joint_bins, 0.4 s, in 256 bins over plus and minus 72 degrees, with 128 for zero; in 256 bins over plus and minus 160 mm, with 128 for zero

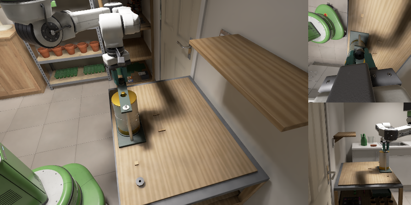R joints -18 85 85 139 -91 -97 160, 505 -188 251, 0 0 -100, 98 -18 0, 30. Torso joints 512. Base. Camera 203 -724 658, 50 54 -67, 72 -69 -2

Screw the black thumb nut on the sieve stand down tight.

128 128 128 128 128 128 132 122 128 128 128 128
